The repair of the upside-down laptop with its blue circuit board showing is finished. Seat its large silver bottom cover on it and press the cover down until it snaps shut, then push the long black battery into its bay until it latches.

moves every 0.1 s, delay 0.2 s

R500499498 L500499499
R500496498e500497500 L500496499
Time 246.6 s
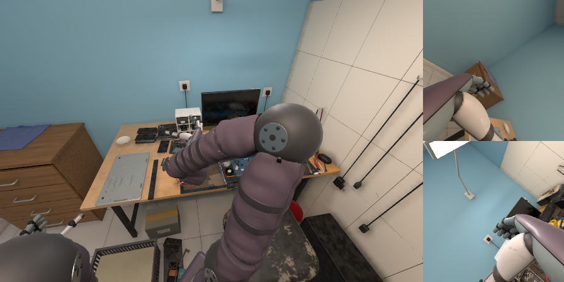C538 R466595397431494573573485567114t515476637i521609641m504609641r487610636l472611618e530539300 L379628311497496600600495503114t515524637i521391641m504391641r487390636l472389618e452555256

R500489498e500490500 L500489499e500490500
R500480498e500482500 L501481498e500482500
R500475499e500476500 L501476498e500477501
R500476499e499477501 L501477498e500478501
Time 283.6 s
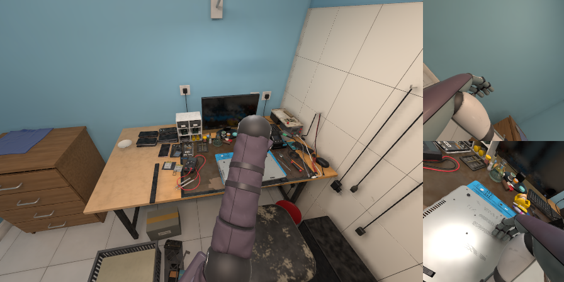C538 R560689417505598479483522596100t515484639i521600641m505600640r488600636l473602621e532569346 L328629249440496580580495560114t515524637i521391641m504391640r487390636l472389618e421558251

R501511496m499500500
R500511496i501503500
hold
Ri500504501m499501501
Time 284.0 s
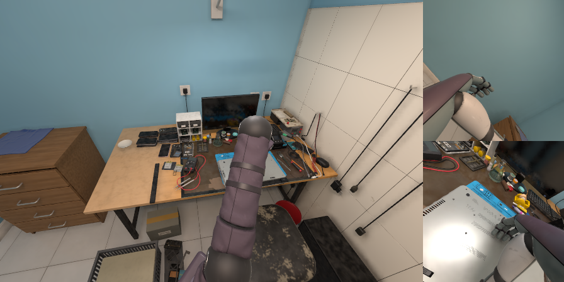C538 R561689418504598480482521596099t515484639i523599640m504599640r488600636l473602621e533570346 L328629249440495580580495560114t515524637i521391641m504391640r487390636l472389618e421558251

Rm499502501
Ri499505501
Rm499503500
R500512496
R500515496i499506500m500503500
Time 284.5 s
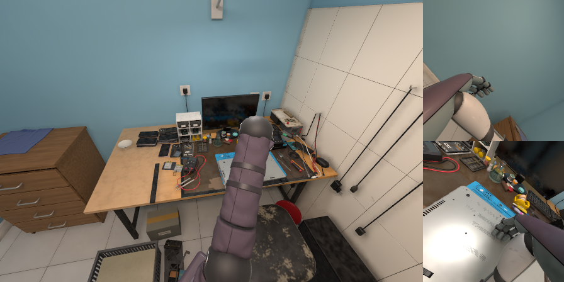C538 R561689418504598480481520596099t515484639i522598641m503599640r488600636l473602621e533570346 L328629249440495580580495560114t515524637i521391641m504391640r487390636l472389618e421558251

R500517496
R500520495i498507500m500503500
R500520495
Rm501505501
Ri498509501
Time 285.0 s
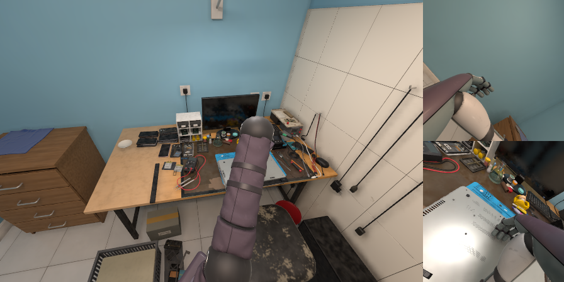C538 R561690419504598482481518596098t515484639i522597640m503598640r488600636l473602621e534570346 L328629249440495580580495560114t515524637i521391641m504391640r487390636l472389618e421558252

Ri498510501m501506501
R501519494
Ri497512500m501506501
R501518495m501506501
R501512498489500498500i497513500m501506501
R501505504486500498500i497513499m501506501
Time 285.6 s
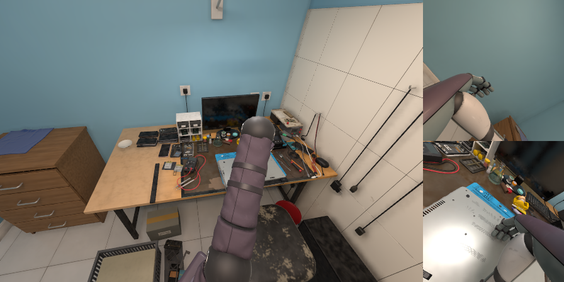C538 R561689419504598483481517597098t515484639i522597641m504598640r488600636l473602621e535570346 L328629249440495580580495560114t515524637i521391641m504391640r487390636l472389618e421558252

R500505521486500497500i497513499
R498507538
R495510552i497514498m500506500
R494513556i498516497
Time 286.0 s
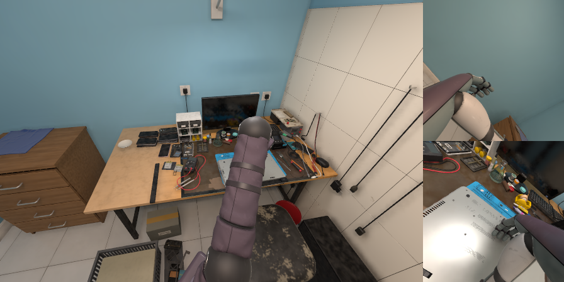C538 R561688422504597475480525595098t515484639i520596642m505599641r488600636l473602621e531575351 L328629249440495580580495560114t515524637i521391641m504391640r487390636l472389618e421558251

R493523548i499517497m499506500
R495532534496501499500i501516497
R497536515
R498536503i501526498m499514502
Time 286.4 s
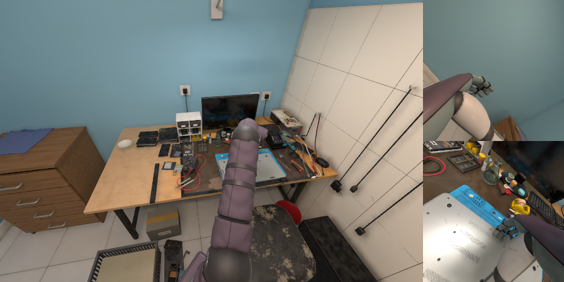C538 R560689439505596474481527594094t515484639i519592641m505595640r488600636l473602621e529589359 L328629249440495580580495560114t515524637i521391641m504391640r487390636l472389618e421558251

R499534495i501535498m498520502
R500533492i501539497m498524502
R501503503499500500500t500509500i501533499m498518504r500492500l500495500 L501499503
Ri501534498m498519504
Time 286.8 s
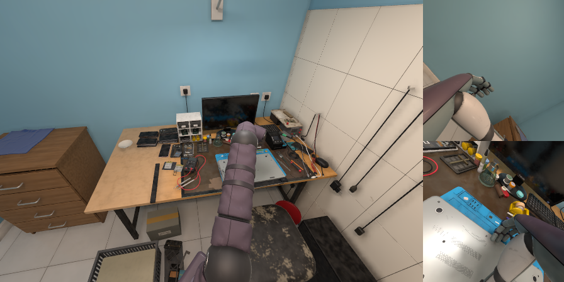C538 R560690444505597476481524595084t515484639i520581639m505586638r488600636l473602621e530591361 L328629249440495580580495560114t515524637i521391641m504391640r487390636l472389618e422558253

Rt500506500i501533498m497518504
Ri500493501m500497500l500496500
Ri500480503m501488499l500497500
Ri500480502m501488498 L500500497
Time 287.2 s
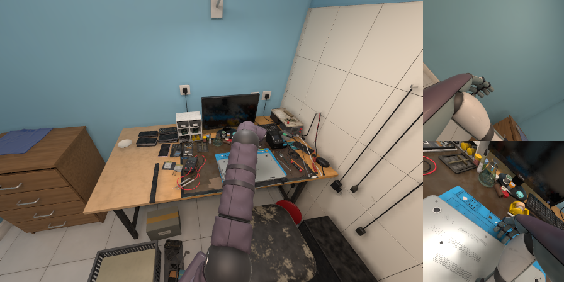C538 R559692442504597477481524595102t515493639i521614638m503605642r488593636l473597621e530590358 L328628248440496580580496560114t515524637i521391641m504391640r487390636l472389618e421557250

R500498498500500500500
Rt500490500i500506500m500508499r500510500l500510500
Ri500509500m501510500
hold
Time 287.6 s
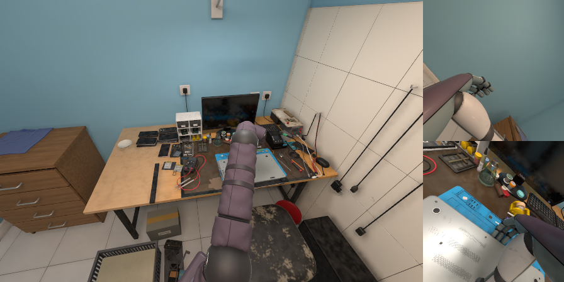C538 R559691442505597475481525595087t515492640i521594640m504594640r488593636l473595621e529591358 L328628248440496580580495560114t515524637i521391641m504391640r487390636l472389618e421557250

Rt500498500i500502500m500501500l500501500
R500499499
Ri500499500
Rm500499500
hold
L500500498
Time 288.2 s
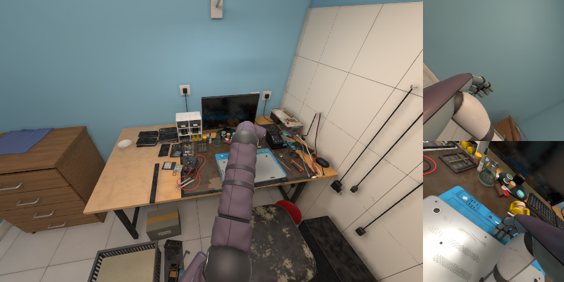C538 R559691442505597475481525595104t515482640i521601640m504602640r488602636l473605621e529590358 L328629248440496580580495560114t515524637i521391641m504391640r487390636l472389618e421558250

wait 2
R500499497
R501500494501501500500
R501500492
R501500492
R499499493
R497499495
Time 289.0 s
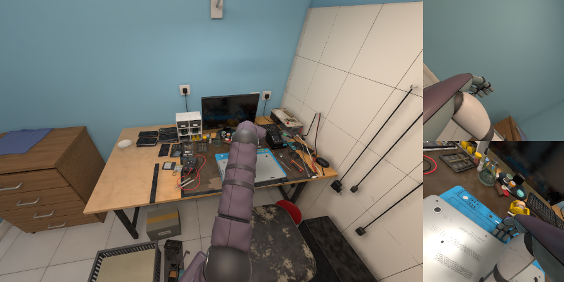C538 R560691441505597476482524595104t515482640i521601640m504602640r488602636l473605621e529589357 L328629248440496580580495560114t515524637i521391641m504391640r487390636l472389618e421558250

R496499496
R495499497
R496499497i500498501m500498500
hold
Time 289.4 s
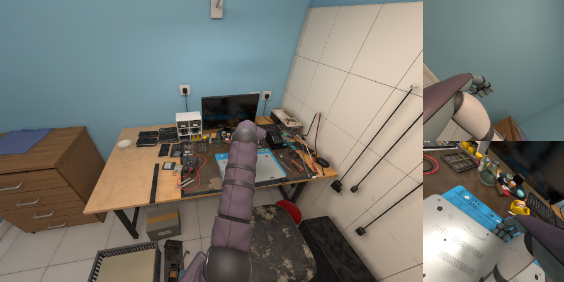C538 R559691440505597476482524595106t515482640i521603640m504603640r488602636l473605621e529587357 L328629248440496580580495560114t515524637i521391641m504391640r487390636l472389618e421558250

Ri500497501m501497501
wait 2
R500499500i500497500m501496500
R500498503
R500492504i500497500
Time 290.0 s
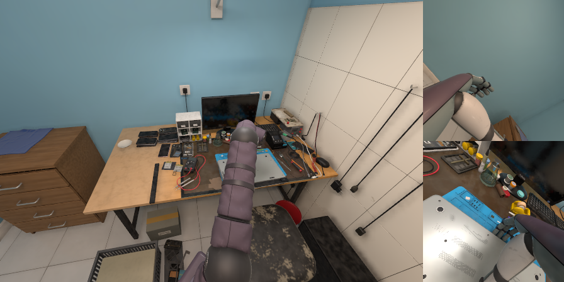C538 R558691440505597477482524595105t515482640i521602641m504603641r488602636l473605621e528587357 L328629248440496580580495560114t515524637i521391641m504391640r487390636l472389618e421558250

R500484502
R501478497i500501500
R503477489m499502500
R507482475
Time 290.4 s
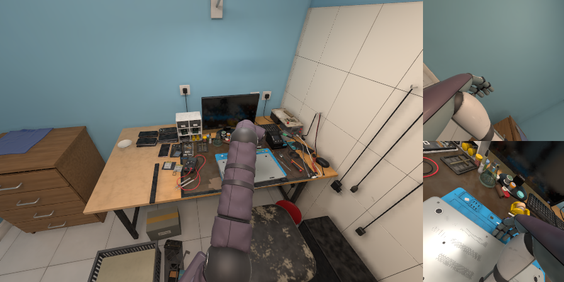C538 R558688441505597476482524595102t515482640i521600641m505599641r488602636l473605621e528586357 L328629248440496580580495560114t515524637i521391641m504391640r487390636l472389618e421558250

R510488461
R512494451
R511499449
R509505455
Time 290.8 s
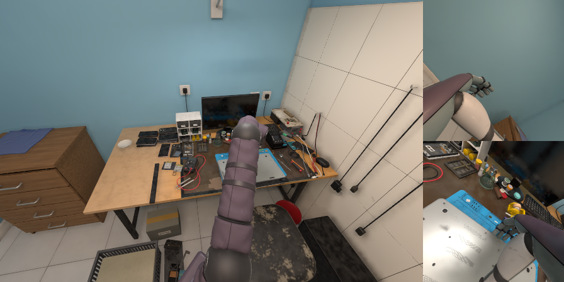C538 R560683433505597476482524595104t515482640i521601641m504601641r488602636l473605621e530576351 L328629248440496580580495560114t515524637i521391641m504391640r487390636l472389618e421558250

R507509464
R505511476
R503511485
R502510493
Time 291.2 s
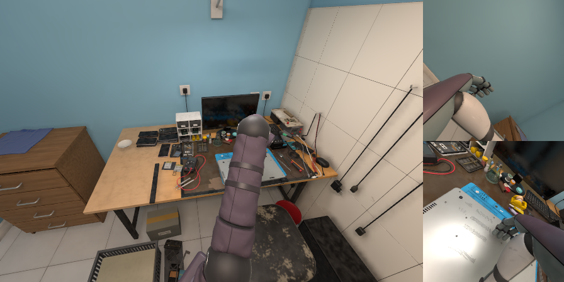C538 R563685419505597476482524595104t515482640i521601641m504601641r488602636l473605621e532569345 L328629248440496580580495560114t515524637i521391641m504391640r487390636l472389618e421558250

R500509496
R500508498
R500507498
R500507498m500501500
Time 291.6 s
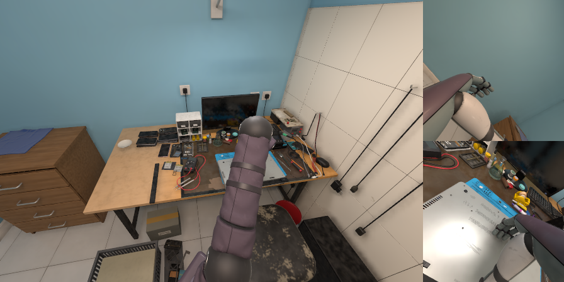C538 R564688417505597476482524595103t515482640i521601641m504601641r488602636l473605621e533570346 L328629248440496580580495560114t515524637i521391641m504391640r487390636l472389618e421558250

Ri500502500m500502500
hold
Ri500504500m500504500
hold
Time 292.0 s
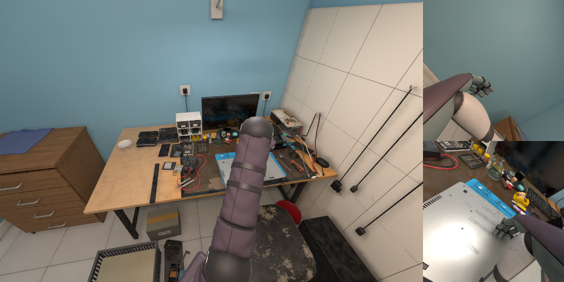C538 R564689418505598478482522596102t515482640i521599640m504599640r488602636l473605621e534570346 L328629249440496580580495560114t515524637i521391641m504391640r487390636l472389618e421558251

L501499499
R500496497t500512500i500488500m500488500r500489500l500488500
R500478497
R492459496498502500500t500510499i500487500m500488500r500489500l500490499
R477444497501506500500t500510499i500488500m500488500r500488500l500490499
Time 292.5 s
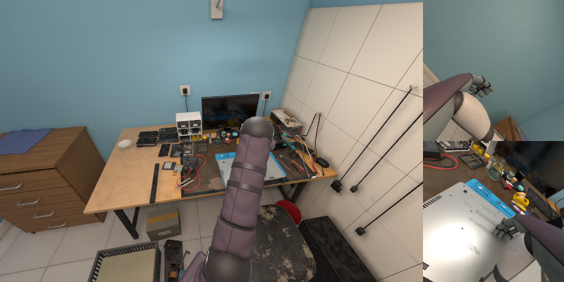C538 R564688417504597478482523596089t515490640i521594641m504594640r488596636l473596622e533570345 L328629248440496580580495560114t515524637i521391641m504391640r487390636l472389618e421558250

R460451494502511500500t500512500i500489500m500489500r500488500l500489500
R446468494503516500500t500510500i500495500m500495500r500495500l500495500
R440484493503518500500t500502500i500498500m500497500r500495500l500496500
R440493493503518500500t500501500i500499500e467479483
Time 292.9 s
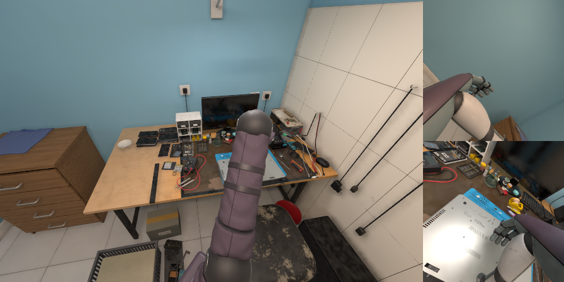C538 R555673416503598478489522597060t515504639i521578640m504579640r488581636l473583621e525558337 L328629248440496580580495560114t515524637i521391641m504391640r487390636l472389618e421558250

R444496493503517500500e467483485
R447497494504516500500i500498500m500499500e464487488
R447498494504515500500t500509499i500494499m500497499e455491490
R446498494504515500500t500504500i500498500m500499500e446495490
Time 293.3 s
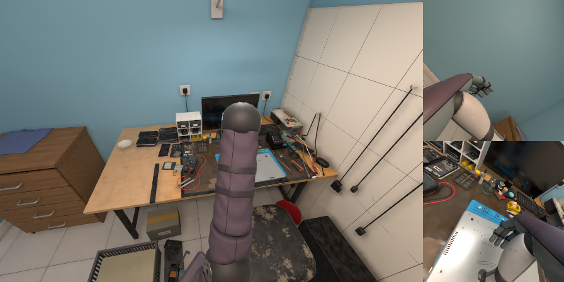C538 R536671414499598481509519598056t515506640i521577640m504577640r488578636l473580621e514552332 L328629248440496580580495560114t515524637i521391641m504391640r487390636l472389618e421558250

R445497494504515500500t500499500i500502500m500501500
R441496494504517500500
R432495493505520500500
R422495492505523500500
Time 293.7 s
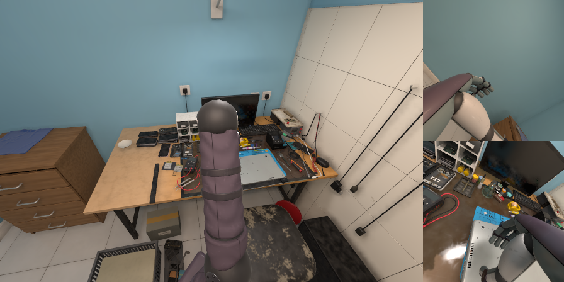C538 R518671413496599486526515595052t515509639i521576640m504576640r488577636l473580621e495551328 L328629248440496580580495560114t515524637i521391641m504391640r487390636l472389618e421558250

R416498490506525500500
R413502490506525500500
R413508490506525500500e417543462
R414512490506525501500e429548464
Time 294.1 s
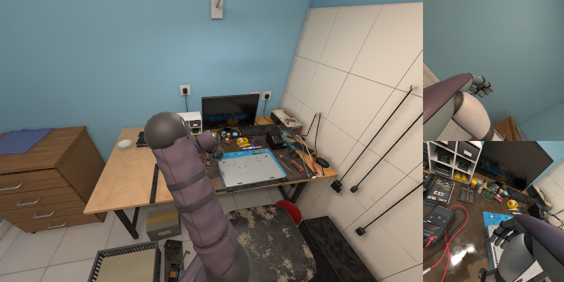C538 R493670411493600493550509586054t515507639i521577640m504577640r488577636l473580621e463559318 L328629248440496580580495560114t515524637i521391641m504391640r487390636l472389618e421558250

R415515490505525501500
R415516490505525500500
R414517490505524500500
R415517490505524500500
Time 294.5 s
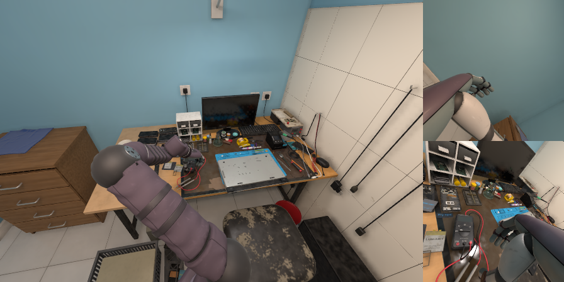C538 R465674409491600503573505568054t515507639i521577640m504577640r488577636l473580621e441575307 L329629248440496580580495560114t515524637i521391641m504391640r487390636l472389618e421557250

R418517490505524501500
R424516491505522501500
R432514492504520501500
R442512493504517500500
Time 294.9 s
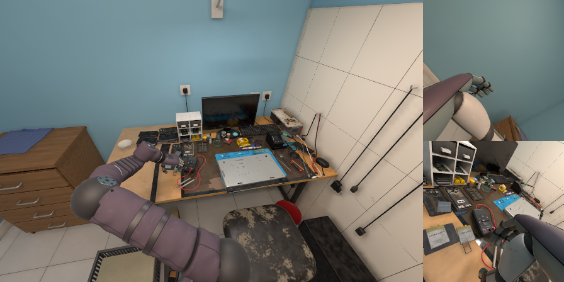C538 R437679407493599511589501545054t515507639i521577640m504577640r488577636l473580621e430592302 L329629248440496580580495560114t515524637i521391641m504391640r487390636l472389618e422557250

R454509494503514500500
R466506496502510501500
R481503497
R492501499500502501500
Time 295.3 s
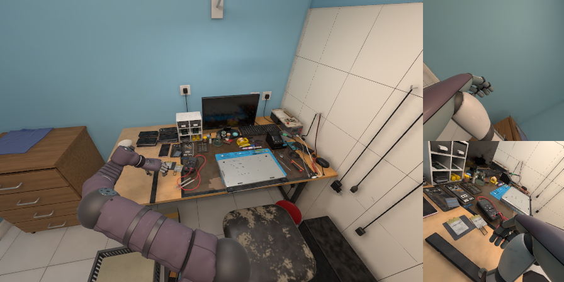C538 R418683405496599517596499527054t515507639i521577640m504577640r488577636l473580621e428604305 L329629248440496580580495560114t515524637i521391641m504391640r487390636l472389618e422557250

hold
hold
hold
hold
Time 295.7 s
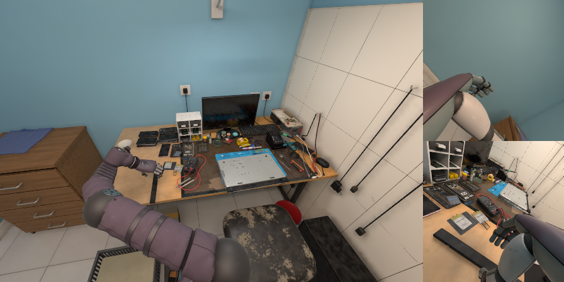C538 R414684405496598517597500524054t515507639i521577640m504577640r488577636l473580621e428605307 L329629248440496580580495560114t515524637i521391641m504391640r487390636l472389618e422557250

hold
hold
R500499500
hold
hold
R501499500
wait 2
R502513498t500504500i500496500m500495500r500495500l500495500
R503526497
R503534497i500496500m500495500r500495500l500495500
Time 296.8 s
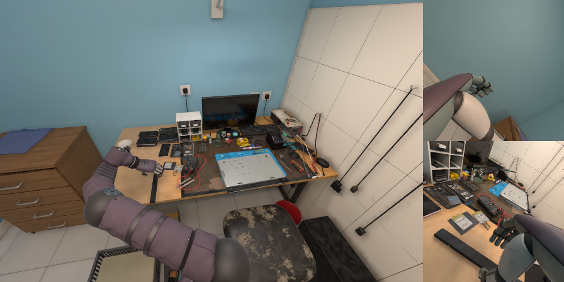C538 R414684405496598517597500524054t515508639i521577640m504577640r488577636l473580621e428605307 L329629248440496580580495560114t515524637i521391641m504391640r487390636l472389618e422557250

R502531498t500502500i500496500m500496500r500496500l500496500
R501526499i500496500
R502520499t500497500
R501513499t500507499i500496499m500498499
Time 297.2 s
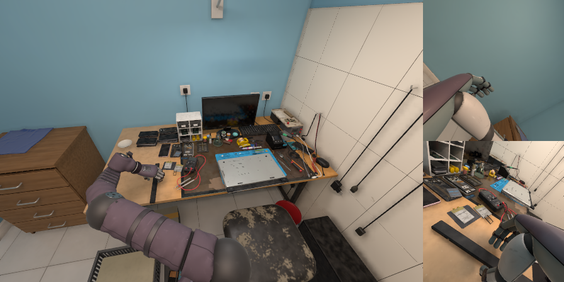C538 R414695404496598517597500524042t515512639i521570640m504569640r488570636l473573621e427611308 L329629248440496580580495560114t515524637i521391641m504391640r487390636l472389618e422557250

Rt500503500i500500501m500500501
Rt501511499i500495499m500497499
R501500500t502522496i500488497m500494499
Rt500498500i500502500m500501500
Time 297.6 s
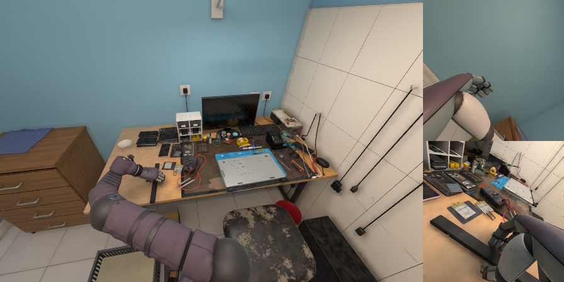C538 R414699404496598517597500524035t515517639i521567640m504568640r488570636l473573621e427613308 L329629248440496580580495560114t515524637i521391641m504391640r487390636l472389618e422557250

Rm500504502
Rt499489502i500506502
Rt499498501i500502501m500490501r500488500l500488500
hold
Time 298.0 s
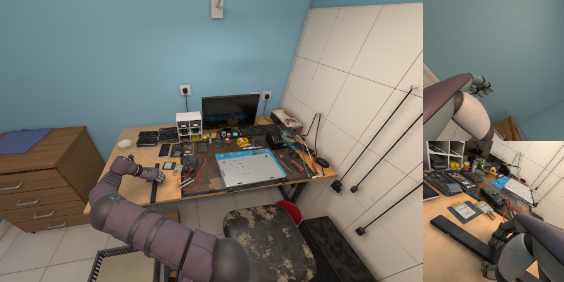C538 R414699404496598517597500524036t515517639i521568640m504567640r488570636l473573621e427613308 L329629248440496580580495560114t515524637i521391641m504391640r487390636l472389618e422557250

Rt500508499i500495499m500500499r500496499l500495500
R500501499t502523495i500487496m500501498r500502500
Rt503535489i499480493m500497497
Ri499484495m500492498r500498500l500499500
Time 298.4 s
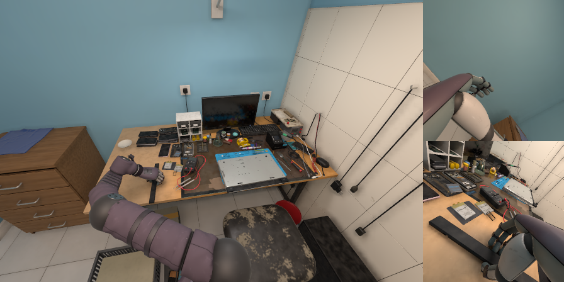C538 R414699404496599517597500524029t515520639i521566640m504561639r488560636l473563621e427613308 L329629248440496580580495560114t515524637i521391641m504391640r487390636l472389618e422557250

Rt502528491i499482494m500490497r500495498l500497500
Rr501494498
R501495499t502531489i499480493m501489496r501494498
R500486499t503534487
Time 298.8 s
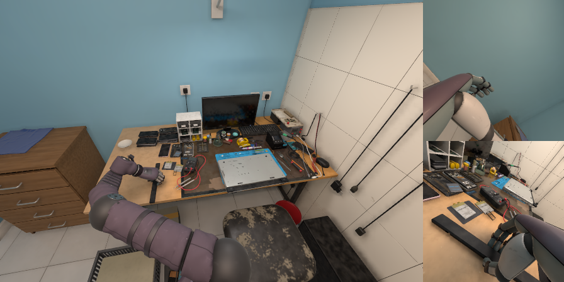C538 R415699404496599517597500524022t516525638i521563640m504562639r487561636l473562621e427613308 L329629248440496580580495560114t515524637i521391641m504391640r487390636l472389618e422557250

R500473499
R501458500t502534487
R512451499501503500500
R531452497502509501500
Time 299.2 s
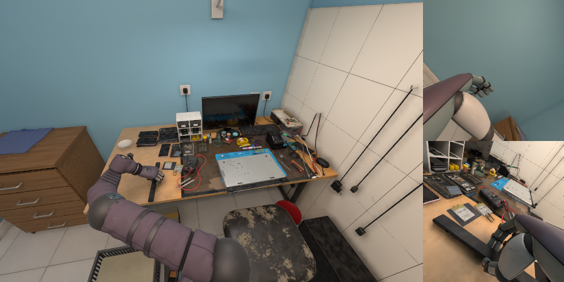C538 R414692404496598517597500524022t517526639i521563640m505561639r488560636l473561621e428609307 L329629248440496580580495560114t515524637i521391641m504391640r487390636l472389618e422557250

R552462495502514502500
R567474494503519502500
R575483493503521502500
R577488492504522502500
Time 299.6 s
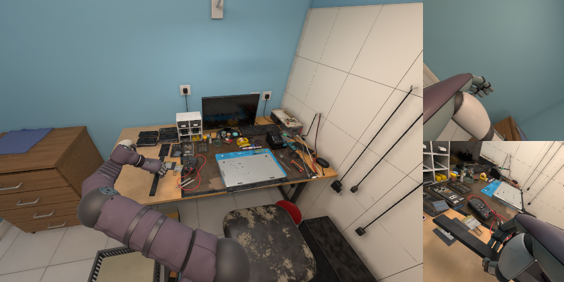C538 R425680403496598519599501514022t517526639i521563640m505561639r488560636l473561621e429600304 L329629248440495580580495560114t515524637i521391641m504391640r487390636l472389618e422557250

R578489492504522502500e506484500
R579490492504522502500e506487504
R579489492504522502500
R579489492504522502500
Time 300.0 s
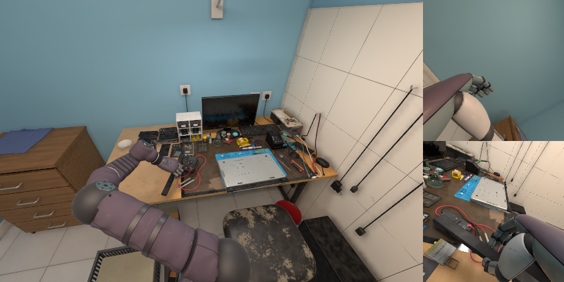C538 R454676401499597525599504486022t517526639i521563640m505562639r488560636l473561621e431590303 L329629248440495580580495560114t515524637i521391641m504391640r487390636l472389618e421557250

R579490492503522502500
R578491493503522503500
R579493493503523503500t500533487i498480492m500489496
R578495493504523502500
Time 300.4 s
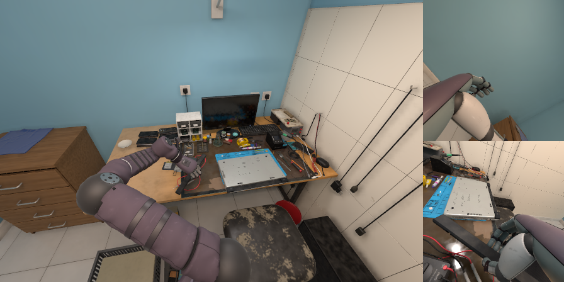C538 R480673399503596528592508462022t517526639i521563640m505562639r488560636l473561621e435586308 L329629248440495580580495560114t515524637i521391641m504391640r487390636l472389618e421558250

R579499492504522502500
R578502492504522502500
R579503492504522502500
R578504493504522502500
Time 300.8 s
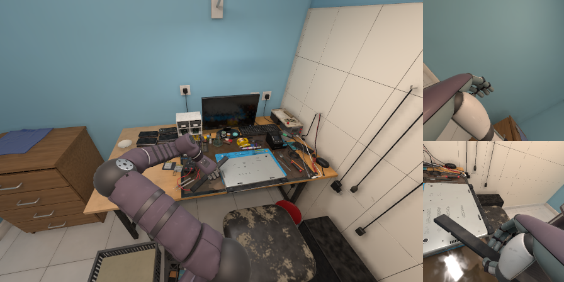C538 R503672397507595531581513443021t516526639i520563640m504561639r488560636l473561621e439584315 L329629248440496580580495560114t515524637i521391641m504391640r487390636l472389618e421558250

R579504492504522502500
R578505492504522503500
R578504492504522503500
R578504493504522503500
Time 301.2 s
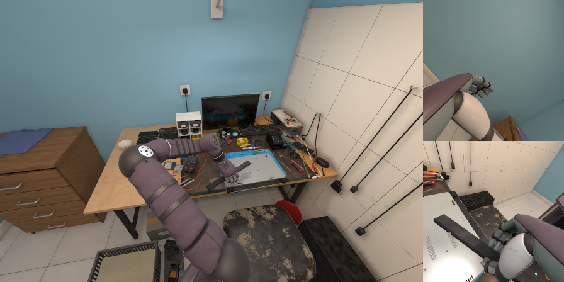C538 R532675394513594533561518423021t516526639i520563640m504561639r488560636l473561621e452583332 L328629248440496580580495560114t515524637i521391641m504391640r487390636l472389618e421558250

R576504493504522502500
R572504493504521502500
R561508493503517502500
R547515495502513501500
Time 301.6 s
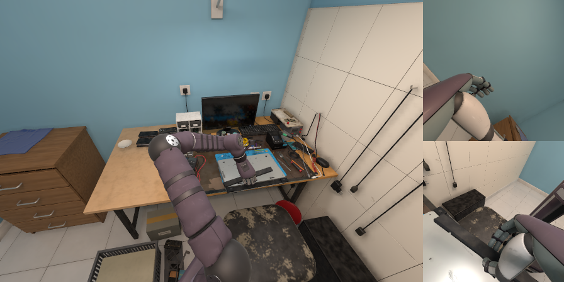C538 R558676392518593533539524411021t516526639i520563640m504561639r488560636l473561621e468585347 L328629248440496580580495560114t515524637i521391641m504391640r487390636l472389618e421558250

R530521496502508501500
R515524497
R506519498501502500500t499533488i500479492m500488495
hold
